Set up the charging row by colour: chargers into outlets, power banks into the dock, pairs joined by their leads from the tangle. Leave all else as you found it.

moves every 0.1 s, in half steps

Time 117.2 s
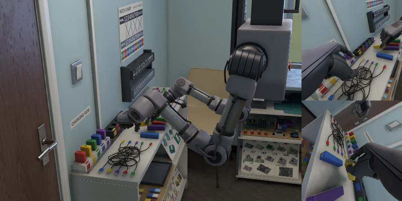C520 R493677672449586504439467428000t521546623i523578628m505534576r489532567l474533561e600659654 L477656604507591540564526428015t521465624i525405626m505465576r489467567l474468561e556658553

R466484498471522488500
R466484498471524488500
R466484495472524489500
R467484497472522489500
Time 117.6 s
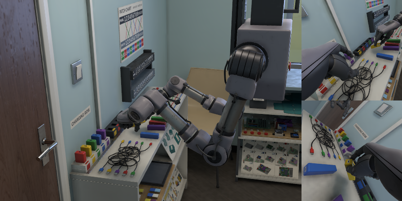C520 R486674671457590493425460448000t521546623i523578628m505534576r489532567l474533561e592658653 L477656604507591540564526428015t521465624i525405626m505465576r489467567l474468561e556658553

R467484497472522489500
R466482498471522488500
R468484494473522487500
R469484496474522488500
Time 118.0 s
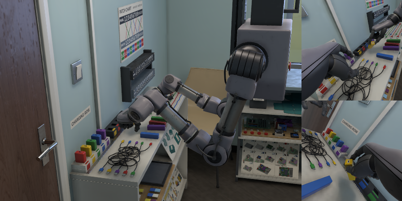C520 R480671670462591481416458466000t521546623i523578628m505534576r489532567l474533561e585656652 L477656604507591540564526428015t521465624i525405626m505465576r489467567l474468561e556658553

R467484497472522489500
R467484497471522488500
R466484498473522487500
R467486497473522487500
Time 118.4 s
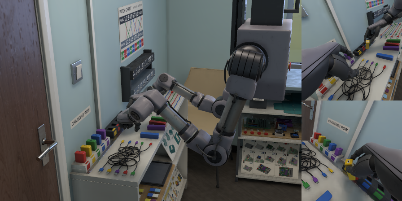C520 R472667668468589467407463492000t521546623i523578628m505534576r489532567l474533561e579653651 L477656604507591540564526428015t521465624i525405626m505465576r489467567l474468561e556658553

R467484497472522489500
R468484499472522489500
R467486500473524487500
R466486498473524487500
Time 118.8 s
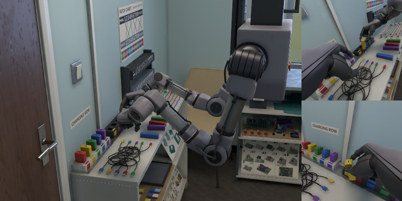C520 R466664667469584456405471511000t521546623i523578628m505534576r489532567l474533561e573650650 L477656604507591540564526428015t521465624i525405626m505465576r489467567l474468561e556658553

R463486497471524488500
R463486497472522489500
R462488500475522490500
R460492499475522490500
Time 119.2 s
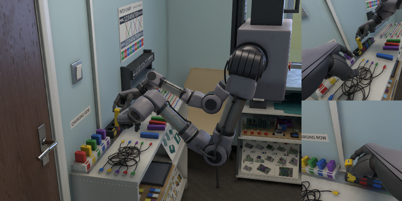C520 R457661666468575443407486534000t521546623i523578628m505534576r489532567l474533561e566646650 L477656604507591540564526428015t521465624i525405626m505465576r489467567l474468561e556658553

R458498501478518491500
R461510506487512494500
R466518510494506499500
R480516506
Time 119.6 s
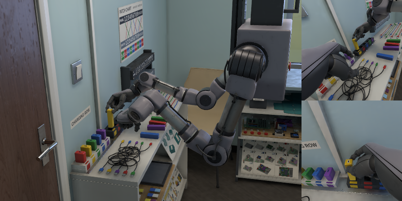C520 R449662667466570438410495544000t521546623i523578628m505534576r489532567l474533561e560642652 L477656604507591540564526428015t521465624i525405626m505465576r489467567l474468561e556658553

R494506501500502500500
hold
hold
R498506501502502503500
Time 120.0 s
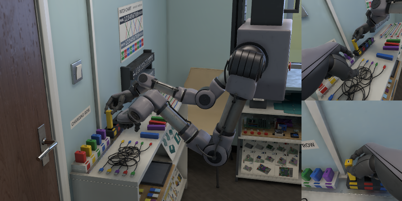C520 R448663667465570438411495544000t520546623i523578628m505534576r489532567l474533561e560641652 L477656604507591540564526428015t521465624i525405626m505465576r489467567l474468561e556658553

R498512501
R502514499502502503500
R500512500
R500514500500500500500
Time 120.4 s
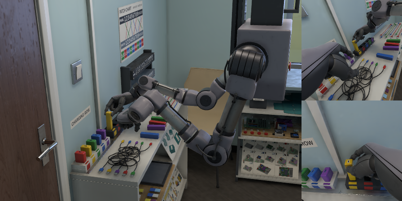C520 R448666667463570439411492546000t520546623i523578628m505534576r489532567l474533561e561642651 L477656604507591540564526428015t521465624i525405626m505465576r489467567l474468561e556658553

R501516502
R501510502
hold
hold
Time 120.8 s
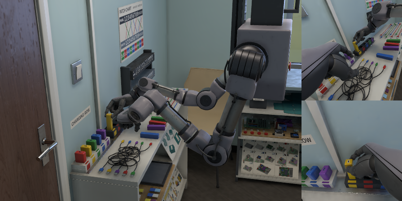C520 R448668667463570439411493545000t520546623i523578628m505534576r489532567l474533561e561642651 L477656604507591540564526428015t521465624i525405626m505465576r489467567l474468561e556658553

hold
R500510500
R500518500
R500524500
R500522500
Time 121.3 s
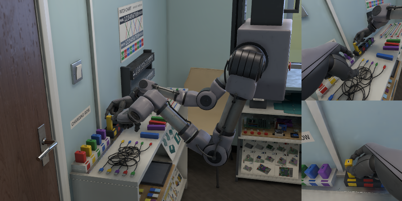C520 R448671667463570439411493545000t520546623i523578628m505534576r489532567l474533561e561642651 L477656604507591540564526428015t521465624i525405626m505465576r489467567l474468561e556658553

R500520500
R500516500
R500510500
R500506500
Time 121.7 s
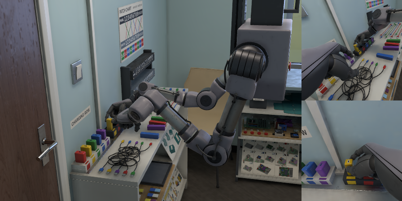C520 R448674667463570439411493545000t521546623i523578628m505534576r489532567l474533561e562642652 L477656604507591540564526428015t521465624i525405626m505465576r489467567l474468561e556658553

hold
hold
Rt500480503i501509498
Rt501467503i501511497
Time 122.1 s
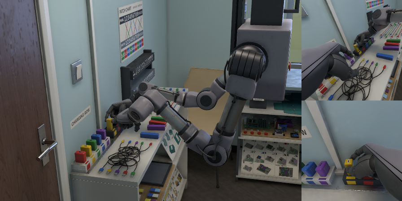C520 R448675667463570439411493545003t521540624i523580627m505534576r489532567l474533561e562642652 L477656604507591540564526428015t521465624i525405626m505465576r489467567l474468561e556658553

Rt502462502i501511497
Rt500485501i500501498
Rt499509500i499493500
Rt498518500i499492501
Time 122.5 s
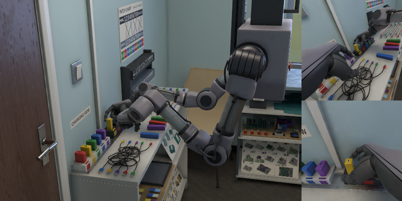C520 R448675667463570439411493545023t521521626i524583625m505534576r489532567l474533561e562643652 L477656604507591540564526428015t521465624i525405626m505465576r489467567l474468561e556658553

Rt499514499
Rt500508499i500497500
hold
Ri500497500
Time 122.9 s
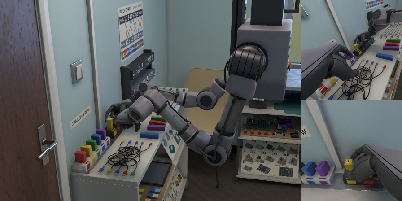C520 R448675667463570439411493545010t521532625i523579625m505534576r489532567l474533561e562642652 L477656604507591540564526428015t521465624i525405626m505465576r489467567l474468561e556658553

Ri500497500
hold
R502498503i500498499
R512482519
R527466535504498502500i500499499
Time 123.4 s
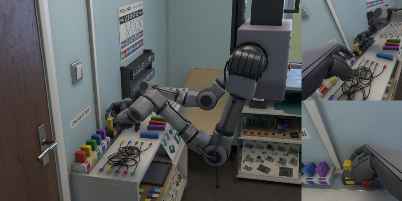C520 R449672670463570439411492545010t521532625i523580625m505534576r489532567l474533561e562643653 L476656603507591540564526428015t521465624i525405626m505465576r489467567l474468561e556658553

R545468545515490505500
R557482542524484508500i500499500
R557494530528480511500i500501501
R553502521530478510500
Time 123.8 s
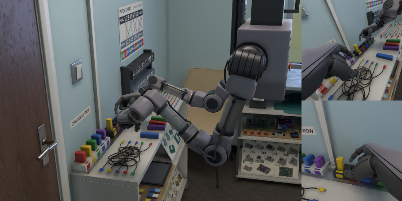C520 R461669678465578448408480532009t521532625i523578625m505534576r489532567l474533561e570648657 L477656604508591540564526428015t521465624i525405626m505465576r489467567l474468561e556658552

R551504517530478510500
R552506515530478510500
R550506511530480510500
R547508511530480510500
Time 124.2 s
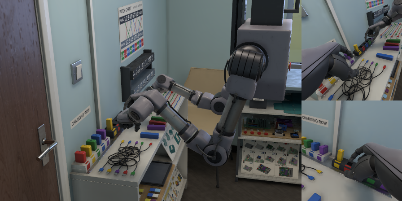C520 R472671681466586462406468512009t521532625i523579625m505534576r489532567l474533561e580652660 L477656604508591540564526428015t521465624i525405626m505465576r489467567l474468561e556658552

R546508509530478510500
R547508511530478510500
R547508511530480510500
R550510511531480511500
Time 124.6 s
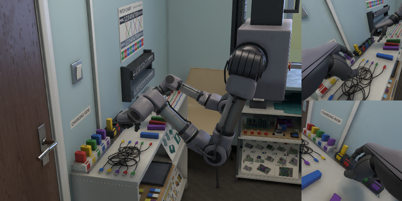C520 R482673684464590476409461490009t521532625i523579625m505534576r489532567l474533561e589655662 L477656604508591540564526428015t521465624i525405626m505465576r489467567l474468561e556658552

R550510511530480510500
R551510513531480509500
R548508512531480509500
R547508511530480510500
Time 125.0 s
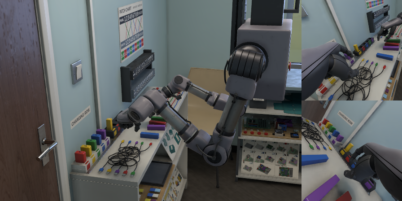C520 R492674687460591492415459467009t521532625i523579625m505534576r489532567l474533561e600657665 L477656604508591540564526428015t521465624i525405626m505465576r489467567l474468561e556658552

R548510512530480510500
R550510511530478510500
R550510511531478509500
R548508512531480509500
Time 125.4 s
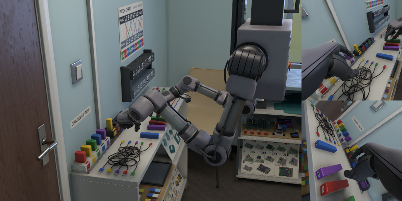C520 R502676690453588506424463446009t521532625i523579625m505534576r489532567l474533561e612657670 L477656604508591540564526428015t521465624i525405626m505465576r489467567l474468561e556658552

R547508511530480510500
R548508508529478508500
R546508506529478508500
R545506505529478508500
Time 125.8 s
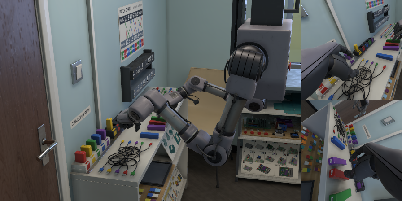C520 R512678692446582517436473428009t521532625i523579625m505534576r489532567l474533561e625655675 L477656604508591540564526428015t521465624i525405626m505465576r489467567l474468561e556658552

R543504501530476510500
R542504499529476508500
R538506497527476509500
R530510495524478508500
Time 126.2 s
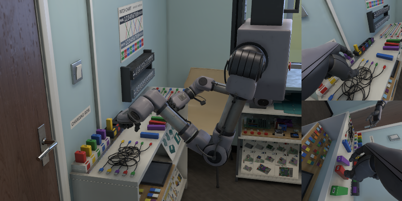C520 R520678692437574523451485414009t521532625i523579625m505534576r489532567l474533561e636650680 L477656604508591540564526428015t521465624i525405626m505465576r489467567l474468561e556658552

R512518500519482507500
R494524501512488504500
R489518502506494501500
hold
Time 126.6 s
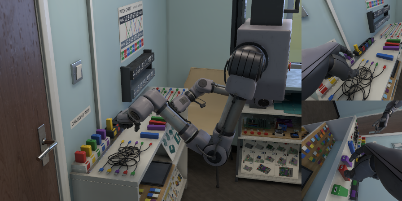C520 R519682693433571524458491410009t521532625i523579625m505534576r489532567l474533561e636650679 L476656604507591540564526428015t521465624i525405626m505465576r489467567l474468561e556658553

R500500500500500500500
R501500502
R497500502
R481504507
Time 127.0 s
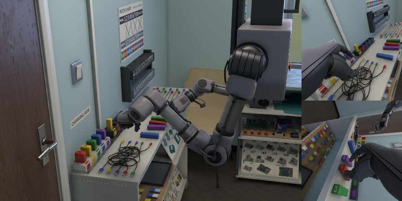C520 R519682693433571524458491410009t521532625i523579625m505534576r489532567l474533561e636650679 L477656604507591540564526428015t521465624i525405626m505465576r489467567l474468561e556658553

R463506512
R452506514
R455506514
R470516512
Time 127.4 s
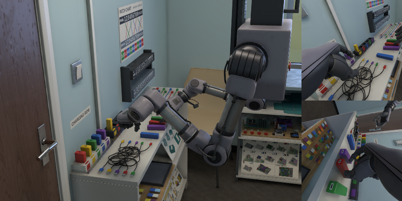C520 R510683696433571523458491410009t521532625i523579625m505534576r489532567l474533561e625654677 L476656604507591540564526428015t521465624i525405626m505465576r489467567l474468561e556658553

R485524507
R498526501
R505522497
R510516496
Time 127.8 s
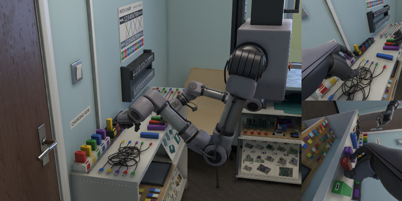C520 R509688696433570523458490410009t521532625i523578625m505534576r489532567l474533561e623655675 L476656604507591540564526428015t521465624i525405626m505465576r489467567l474468561e556658553

R516512495i500501500
R519512493i500502500
R516506492
R508498497i500501500
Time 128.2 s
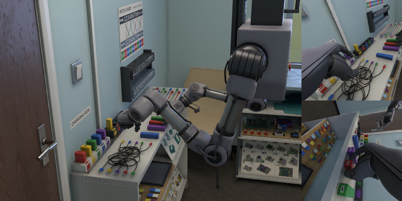C520 R512690695433571523458491410010t521532625i523580625m505534576r489532567l474533561e626654675 L477656603508591540564526428015t521465624i525405626m505465576r489467567l474468561e556658552

Ri500499500
R500500500i500499500
hold
Rt500508499i499493500
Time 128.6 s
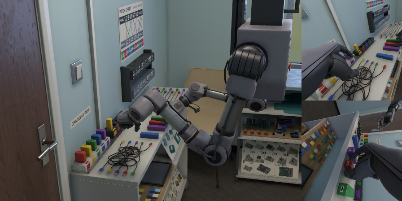C520 R512689695433571524458491410009t521532625i523579625m505534576r489532567l474533561e626654675 L477656604507591540564526428015t521465624i525405626m505465576r489467567l474468561e556658553

Rt500512498i499484500
hold
Rt501510498i499486499
Rt502517495i498481497
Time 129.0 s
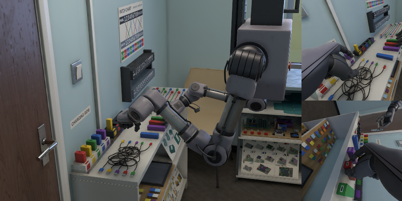C520 R512689695433571524458491410001t520537625i523571627m505534576r489532567l474533561e626654675 L477656604507591540564526428015t521465624i525405626m505465576r489467567l474468561e556658553

Rt503523491
Rt504529487
Rt504531485
Rt505532483
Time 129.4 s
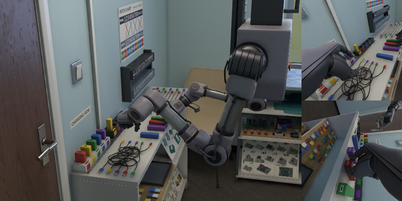C520 R512689695433571524458491410000t521542624i523574628m505534576r489532567l474533561e627654675 L477656604507591540564526428015t521465624i525405626m505465576r489467567l474468561e556658553

hold
hold
R498480501499502498500
R494460501496504498500
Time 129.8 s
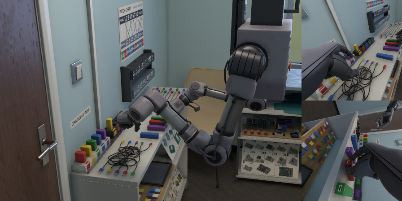C520 R512687695434571524457490410000t522544623i523576628m505534576r489532567l474533561e627654676 L477656604507591540564526428015t521465624i525405626m505465576r489467567l474468561e556658553

R482458502488510496500
R472466501479516492500
R467474500473522491500
R464478499472522489500
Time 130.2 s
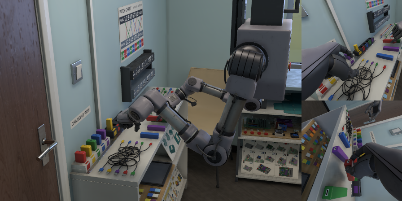C520 R507680695441578520446480418000t522544623i523576628m505534576r489532567l474533561e621654676 L476656604507591540564526428015t521465624i525405626m505465576r489467567l474468561e556658553

R463482497469522489500
R462482496469524489500
R461482494469524489500
R461484491469522489500
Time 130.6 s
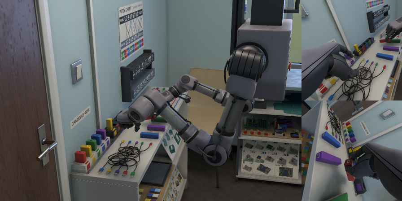C520 R500677694450586511433469432000t522544623i523576628m505534576r489532567l474533561e611656674 L477656604507591540564526428015t521465624i525405626m505465576r489467567l474468561e556658553

R461484491469522489500
R461482491470522490500
R460482490470520490500
R460482490469520489500
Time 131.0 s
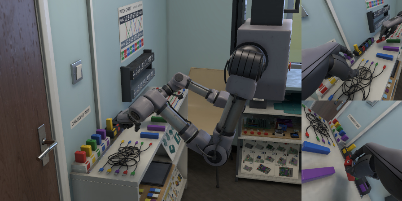C520 R491674691459591496420462454000t522544623i523576628m505534576r489532567l474533561e601655671 L477656604507591540564526428015t521465624i525405626m505465576r489467567l474468561e556658553

R461482491469522489500
R461482491469522489500
R463482490469520489500
R461482491469520489500
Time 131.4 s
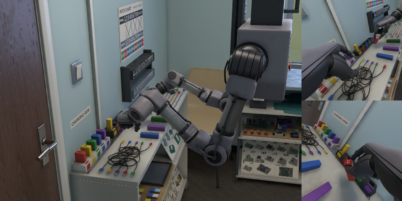C520 R483670688465592481411461476000t522544623i523576628m505534576r489532567l474533561e591654669 L477656604507591540564526428015t521465624i525405626m505465576r489467567l474468561e556658553

R461482491470522490500
R461482491472522489500
R462484488469522489500
R461484491469520489500
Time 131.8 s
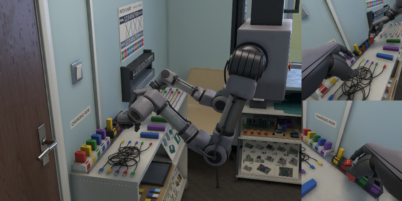C520 R476667686468589468406465496000t522544623i523576628m505534576r489532567l474533561e583652667 L477656604507591540564526428015t521465624i525405626m505465576r489467567l474468561e556658553

R462484493469520489500
R462484493469522489500
R461486491471522488500
R459484491469522489500
